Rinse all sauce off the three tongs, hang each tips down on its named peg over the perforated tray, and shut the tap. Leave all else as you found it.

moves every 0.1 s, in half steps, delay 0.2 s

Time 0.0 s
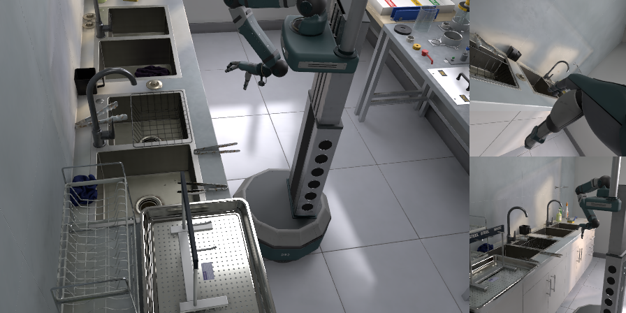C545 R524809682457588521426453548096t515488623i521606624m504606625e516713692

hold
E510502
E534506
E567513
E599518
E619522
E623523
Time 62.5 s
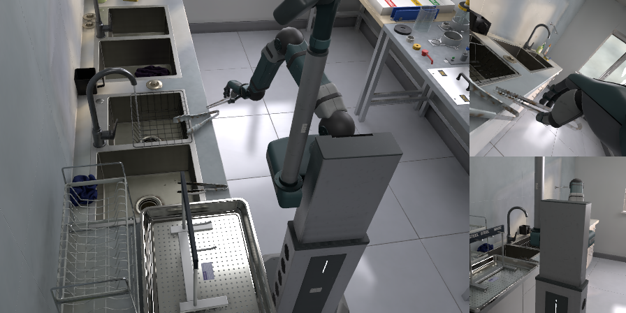C545 R516818656474593525465467588017t515529625i525559626m506563625e562700585

hold
hold
hold
hold
hold
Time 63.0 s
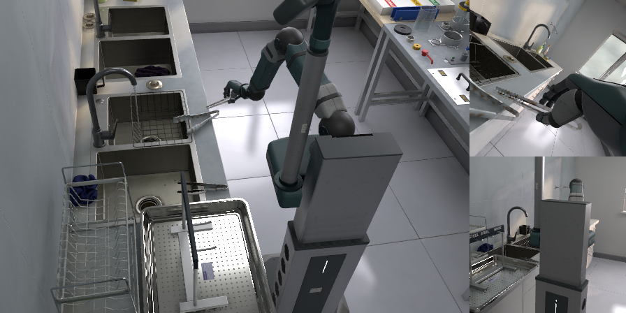C545 R516818656474593525465467588017t515529625i525559626m506563625e562700585

hold
hold
hold
hold
hold
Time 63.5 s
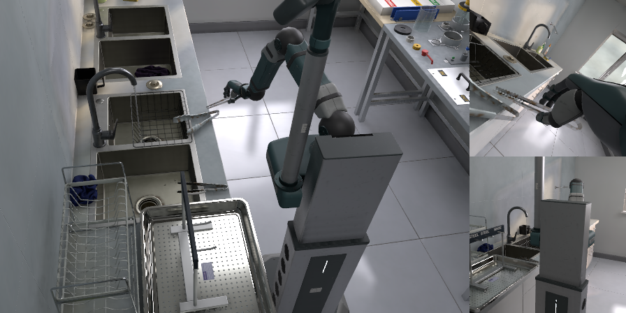C545 R516818656474593525465467588017t515529625i525559626m506563625e562700585

hold
hold
hold
hold
hold
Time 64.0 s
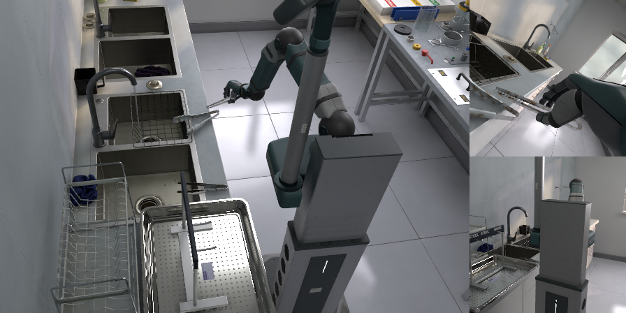C545 R516818656474593525465467588017t515529625i525559626m506563625e562700585

hold
hold
hold
B505500494
B514500483
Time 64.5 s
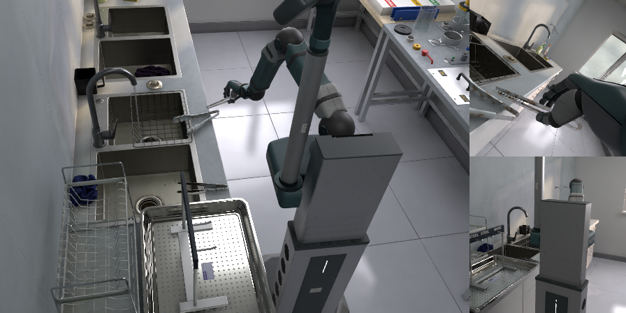C545 R516818656474593525465467588017t515529625i525559626m506563625e562700585

B525499469
R501502507 B535499457
R502502506 B544498447
R503500503500500500500 B551497438
B557496431
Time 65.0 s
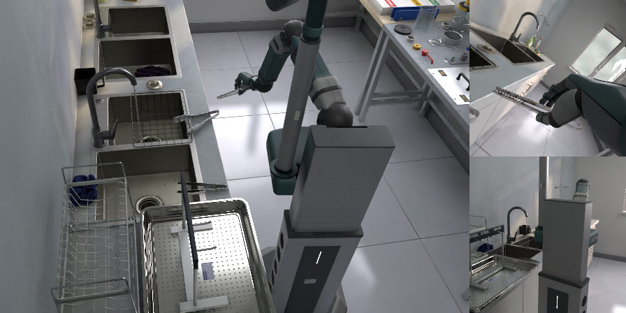C545 R531818676477593528475466591017t515529625i525559626m506563625e568700598

B561496429
B562496427
B562496426
B559496428
B556496433
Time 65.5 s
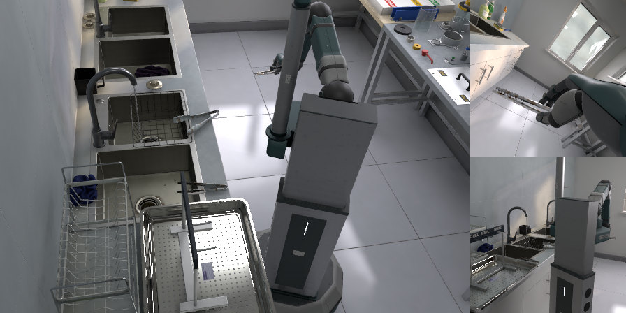C545 R580818722486593533500467594017t515529625i525559626m506563625e593700635

B549497441
B542498452
B533498462
R499498497 B523499472
R499498498 B512499486
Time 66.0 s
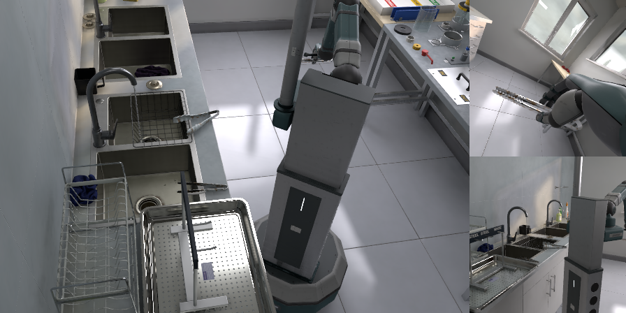C545 R630818748494593535522467592017t515529625i525559626m506563625e625700662

R495496497 B503499498
B499499506
B499499512
B500499519
B500499526
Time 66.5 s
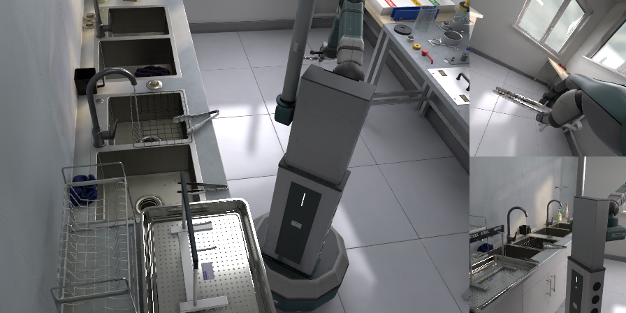C545 R636818751494593536524466591017t515529625i525559626m506563625e631700667

R498500499 B500499533
B500499540
B500499546
B500499551
R498498499 B501499556
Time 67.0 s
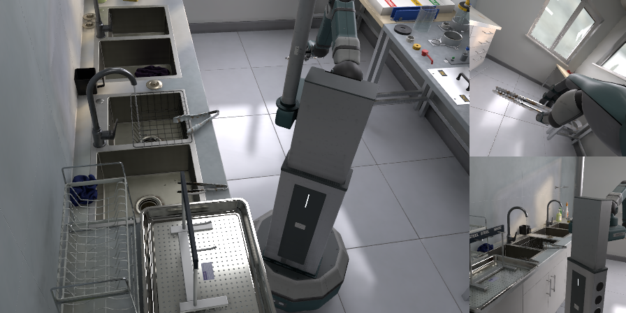C545 R614818753490593535512466593017t515529625i525559626m506563625e621700668

B501499561
R498500499500500500500 B500499566
B500499571
B500499573
B501499576
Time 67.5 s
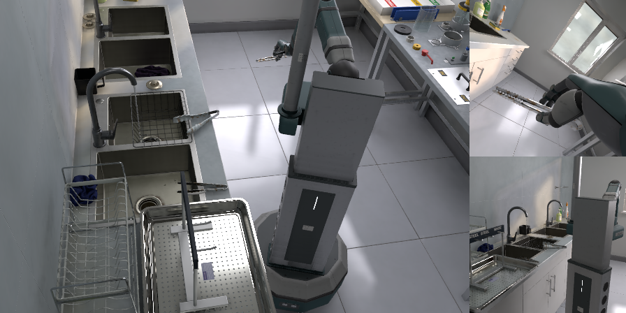C545 R573818748482593531490467594017t515529625i525559626m506563625e601700667

B501499579
B501499582
B500499583
B500499583
B501499584
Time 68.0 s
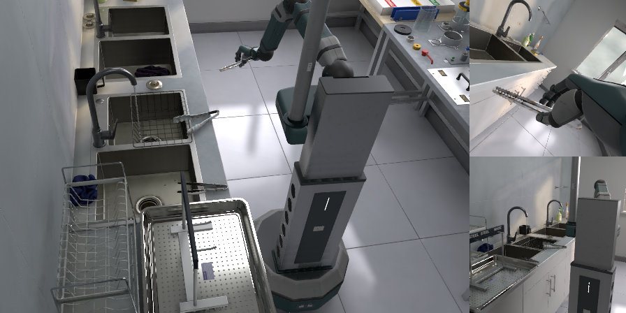C545 R524818727474593525463467587017t515529625i525559626m506563625e575700659

B501499583
B501499583
B501499581
B501499580
B501499577
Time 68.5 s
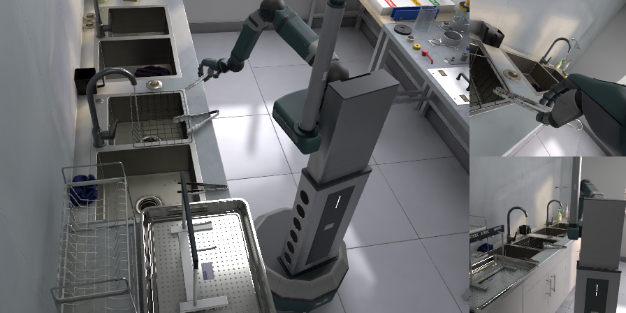C545 R481818691467593515438467571017t515529625i525559626m506563625e551700642

B501498574
B501498570
B501498566
B501498561
B501498557
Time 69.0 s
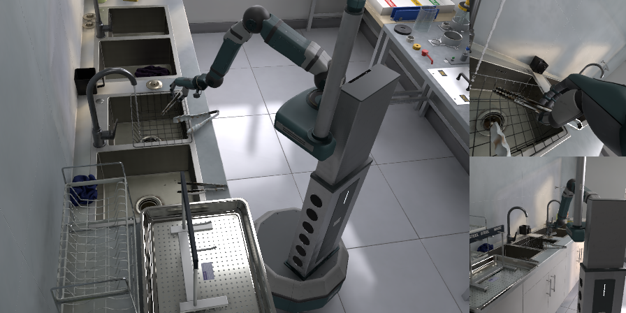C545 R454818649464593505420466550017t515529625i525559626m506563625e535700621

B501498552
B501498546
B501498540
R500500502 B501498534
B500498527
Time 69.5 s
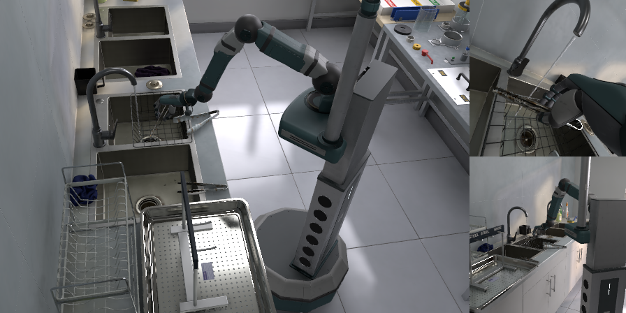C545 R443818615464593498412466533017t515529625i525559626m506563625e527700603

B500498521
R502498500 B500498513
R501498502 B501498506
hold
hold
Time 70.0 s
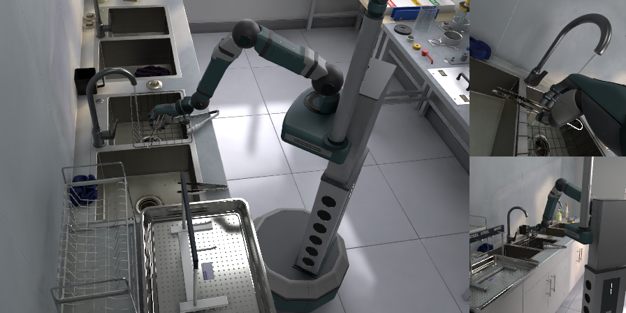C545 R441818601464593495409466526017t515529625i525559626m506563625e525700594

hold
hold
hold
B500500500
hold
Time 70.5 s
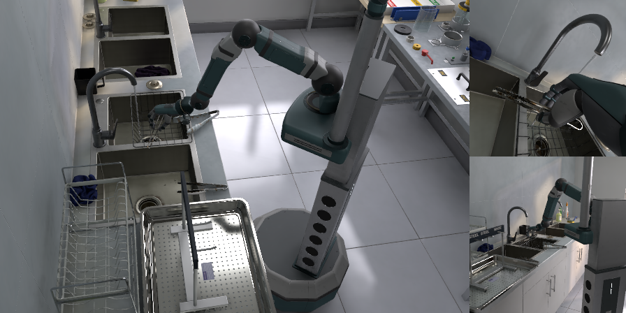C545 R441818601464593495409466526017t515529625i525559626m506563625e525700594

hold
hold
hold
hold
hold
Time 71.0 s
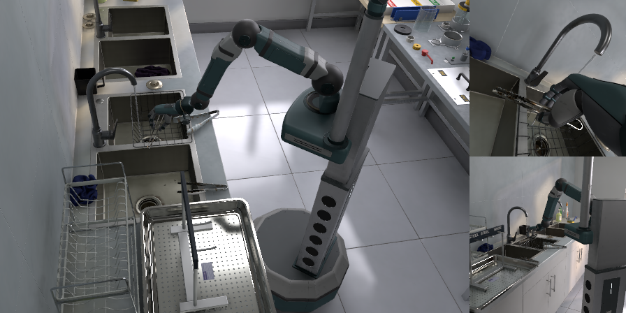C545 R441818601464593495409466526017t515529625i525559626m506563625e525700594

hold
hold
hold
hold
hold
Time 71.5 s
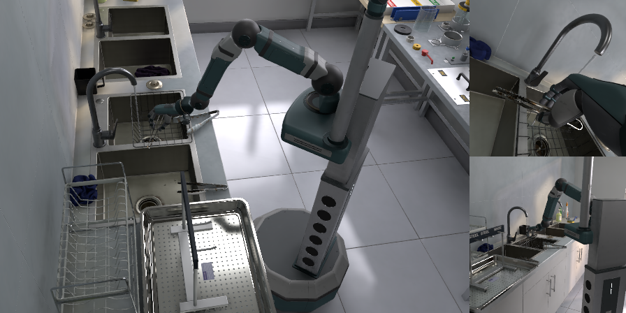C545 R441818601464593495409466526017t515529625i525559626m506563625e525700594

hold
hold
hold
hold
hold
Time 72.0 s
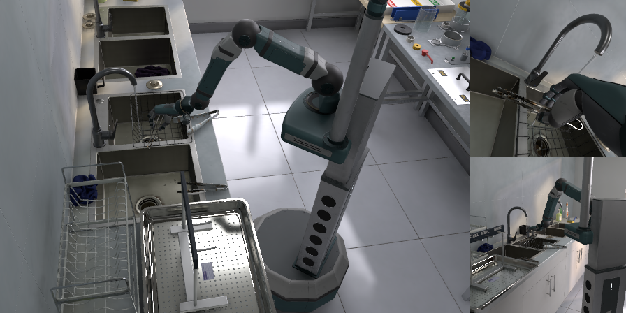C545 R441818601464593495409466526017t515529625i525559626m506563625e525700594

hold
hold
hold
hold
hold
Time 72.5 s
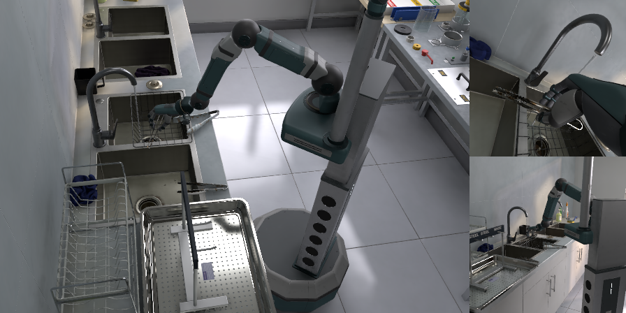C545 R441818601464593495409466526017t515529625i525559626m506563625e525700594

hold
hold
hold
hold
hold
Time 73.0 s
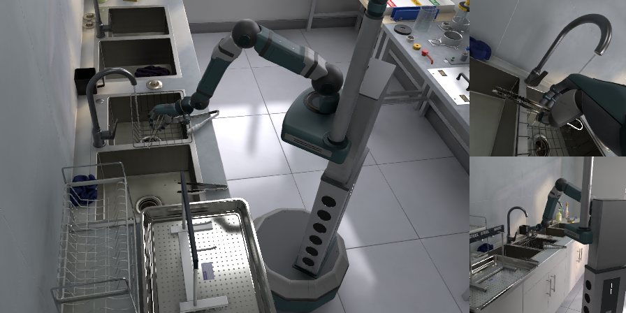C545 R441818601464593495409466526017t515529625i525559626m506563625e525700594

hold
hold
hold
hold
hold
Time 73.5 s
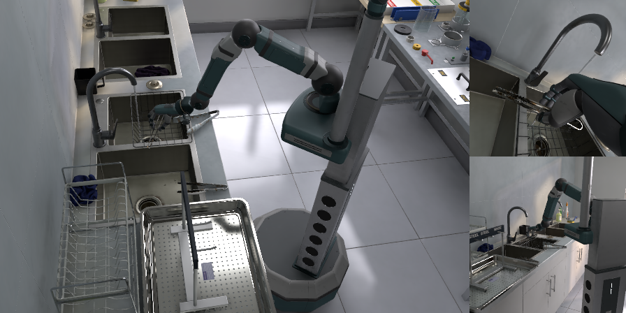C545 R441818601464593495409466526017t515529625i525559626m506563625e525700594

hold
hold
hold
hold
hold
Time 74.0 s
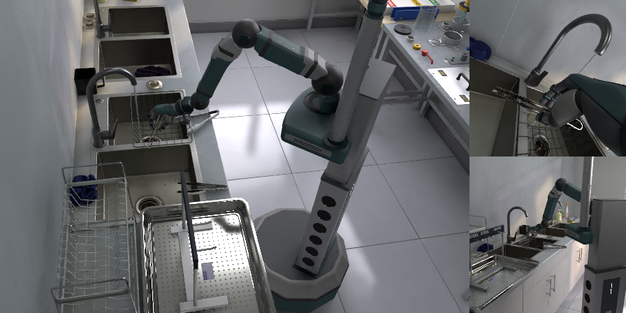C545 R441818601464593495409466526017t515529625i525559626m506563625e525700594

hold
hold
hold
hold
hold
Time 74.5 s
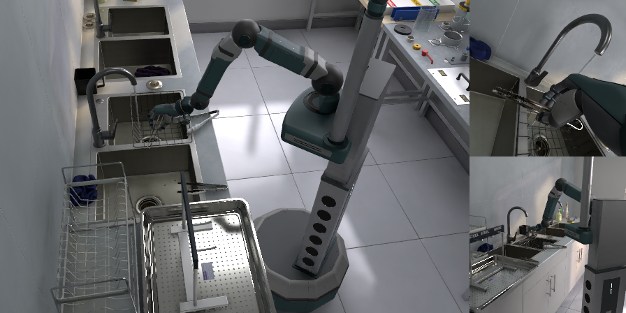C545 R441818601464593495409466526017t515529625i525559626m506563625e525700594

hold
hold
hold
hold
R494498507509494496500
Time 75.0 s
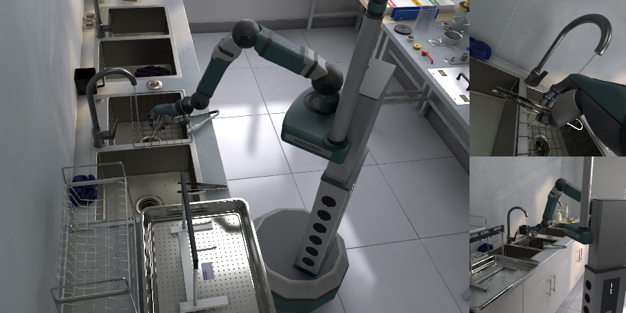C545 R441818601464593495409466526017t515529625i525559626m506563625e525700594

R487496511518488492500
R480494516525482490500
R477494519530480489500
R476492521532478487500
R476492521532476487500
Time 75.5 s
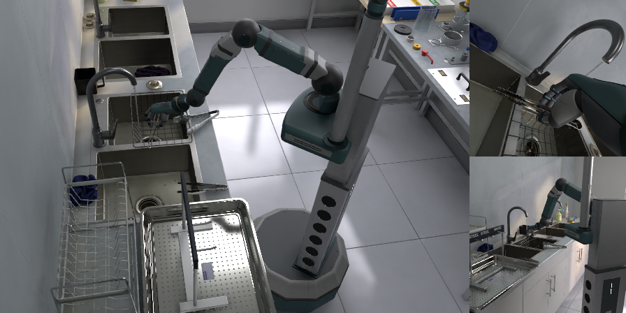C545 R437817604470595506406469512017t515529625i525559626m506563625e525700595

R476492521532476487500
R474494520530476487500
R467498519526476486500
R459502515524478485500
R458504512521480489500
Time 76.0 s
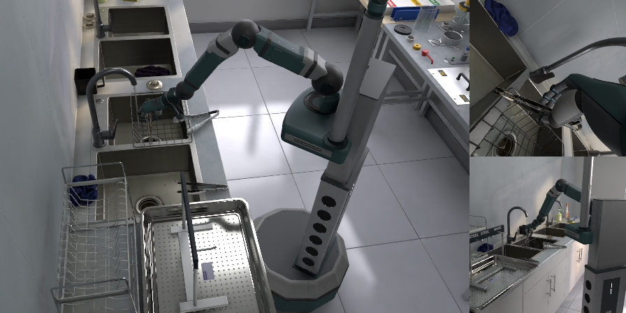C545 R431815611478593528403482482017t515529625i525559626m506563625e525701596

R460502513517484496500
R472496514518484502500
R484494515519486507500
R493496511511492507500
hold
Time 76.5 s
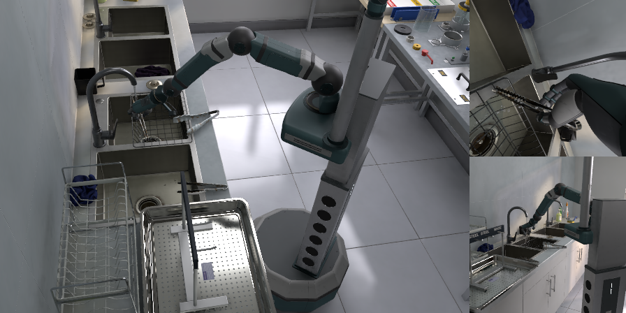C545 R421816615478588541407493465017t515529625i525559626m506563625e522709596

R502500500
R502500499498502500500
R500500498
R499500498
R499500498499500498500
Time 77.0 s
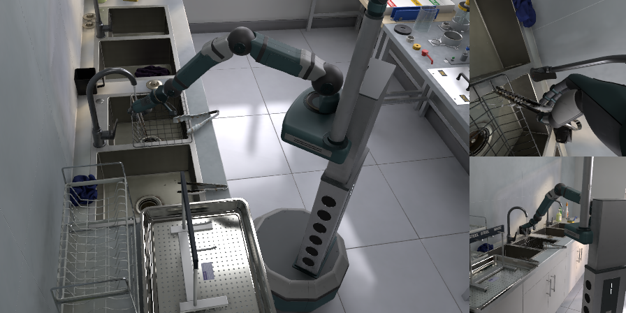C545 R421815616475586544408492462017t515529625i525559626m506563625e522709597

R499500498
R498500500498502500500
R500502500
R502502499498502500500
R502500499496502499500
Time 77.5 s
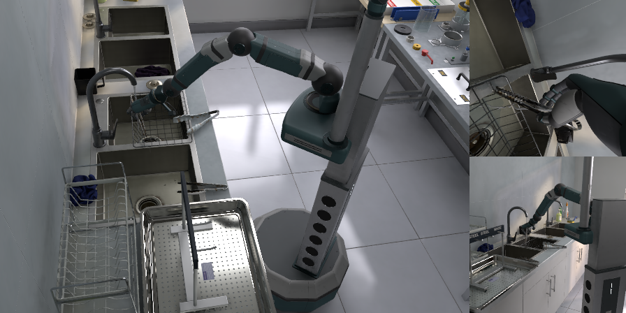C545 R420815615476587543407492463017t515529625i525559626m506563625e522709596

R502500499495504497500
R504502499495504497500
R503504497493506496500
R501504496493506496500
R499504496492506498500
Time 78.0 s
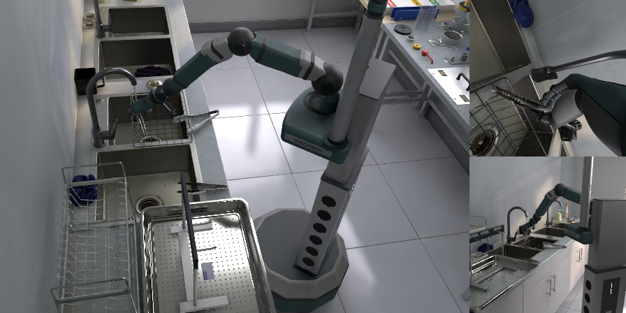C545 R421816615479589540406493466017t515529625i525559626m506563625e522709596

R499504494492506498500
R499504494491506496500
R499504496491508496500
R499504496492508498500
R499504494492508498500
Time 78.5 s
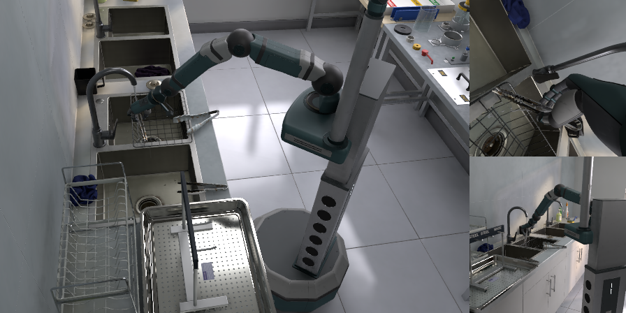C545 R421818613484592535404494472017t515529625i525559626m506563625e521711596

R501504494491508496500
R501506494491508496500
R501506496492508498500
R501506494492508498500
R501504494490510498500
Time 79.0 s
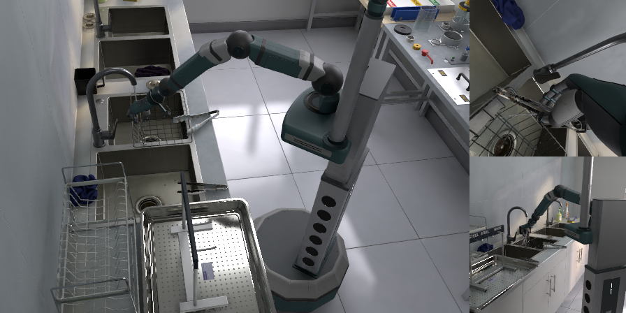C545 R421819611490596528402495481017t515529625i525559626m506563625e521712596

R499506494490510500500
R498506493490510500500
R496506493490510500500
R495506495490510500500
R498508493490510500500
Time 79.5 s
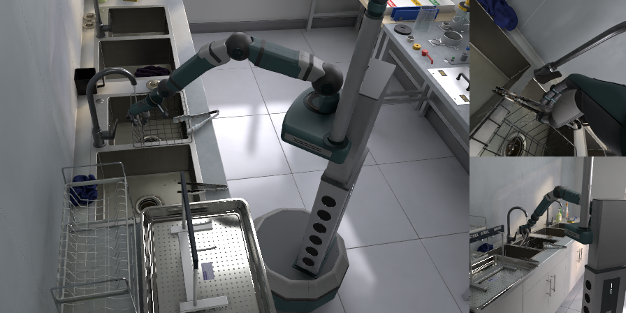C545 R421821609493598520401495490017t515529625i525559626m506563625e520714596

R498508493490510500500
R498506493490510500500
R498506493489512502500
R498508493489512502500
R498508493489510502500
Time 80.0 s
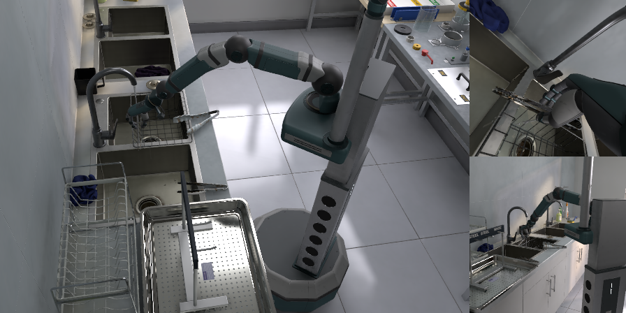C545 R420823607495599511400495501017t515529625i525559626m506563625e519716595

R498508493489510502500
R498508493489512502500
R495508495489512502500
R493508494491510502500
R495508495491510502500
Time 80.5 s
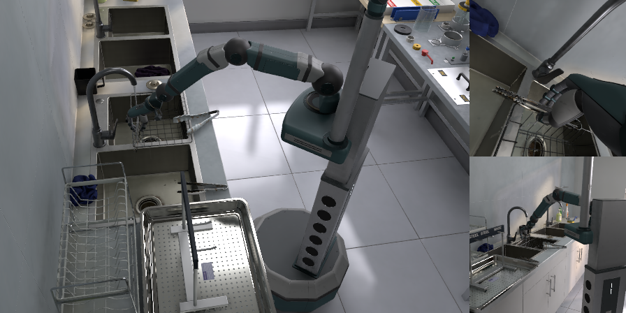C545 R419826605494600501401494513017t515529625i525559626m506563625e519718595

R497504497
hold
R500500500500500500500
hold
hold
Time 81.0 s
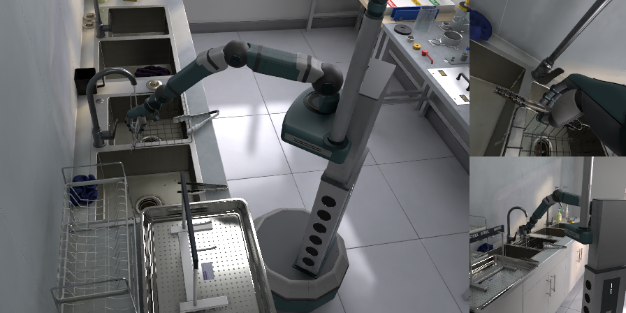C545 R418827604493600497402494519017t515529625i525559626m506563625e518721595

R500498500
hold
hold
hold
hold
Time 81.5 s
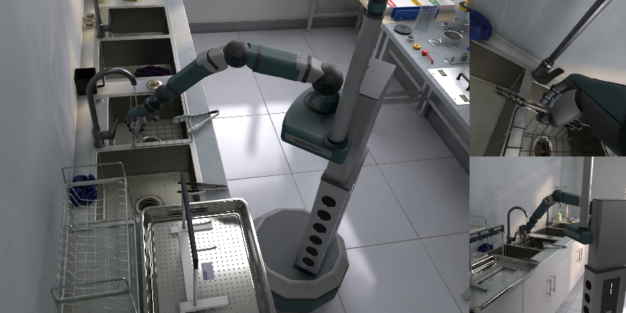C545 R418827604493600497402494519017t515529625i525559626m506563625e518721595

R497504497494506501500
R493508494489512502500
R494510492489512503500
R495508495491510504500
R495508495491510504500
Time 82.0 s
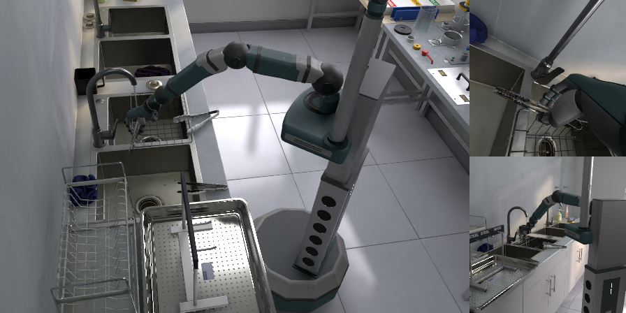C545 R417828603492599492403494525017t515529625i525559626m506563625e518722595

R495508495491510504500
R498506493493506502500
R499504494496504501500
R501502494498502501500
R499502494
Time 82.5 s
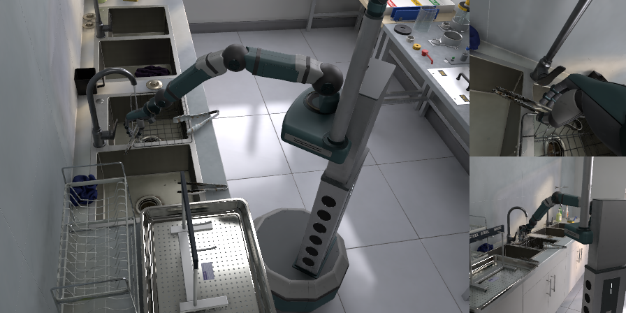C545 R416830601489598486406494533017t515529625i525559626m506563625e518724594

R498500493498502501500
R495500495
R495500495498502501500
R497500495
R497498495498502500500
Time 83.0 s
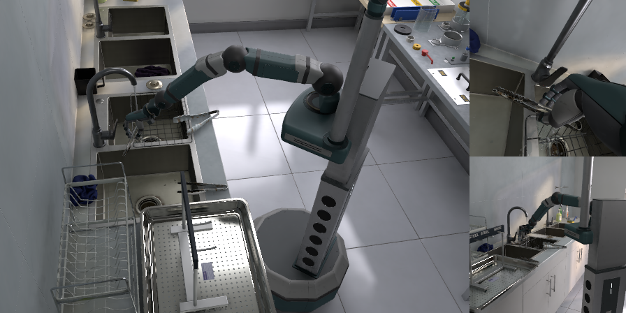C545 R415830599487598484406493534017t515529625i525559626m506563625e518725593

R497498495
R495498497499500504500
R492500500501500506500
R491500502502500509500
R491498502503498511500
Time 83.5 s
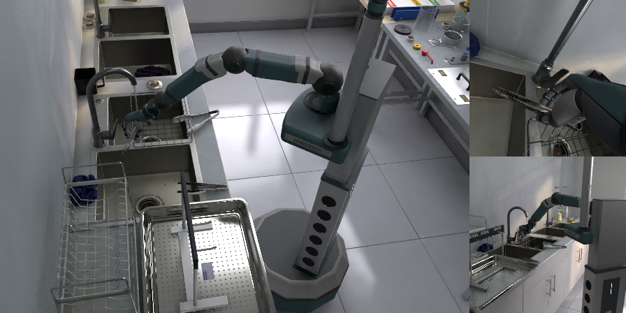C545 R414830598485597483407492535017t515529625i525559626m506563625e517726593

R493500502505498514500
R495500503504498516500
R499500504
R501500504501500502500
R501500506502498500500
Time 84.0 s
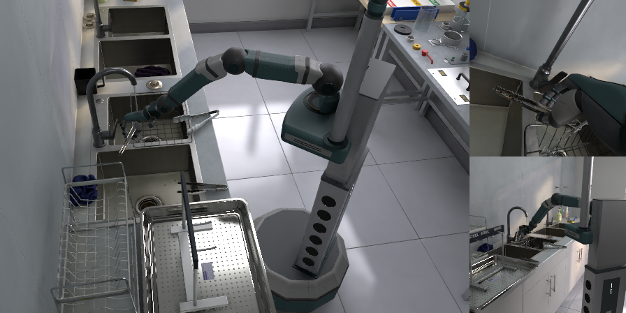C545 R412830599475596486408481533017t515529625i525559626m506563625e517727593

R501500506
R501498506502498500500
R500498508
R502498509502500499500
R502498507502498499500
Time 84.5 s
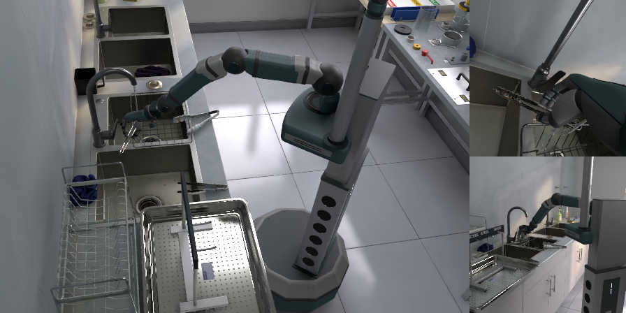C545 R412830600474596487407480532017t515529625i525559626m506563625e517727593

R505498505
R505498505502498500500
R507494506506496499500
R507492506509494498500
R507490506509492498500
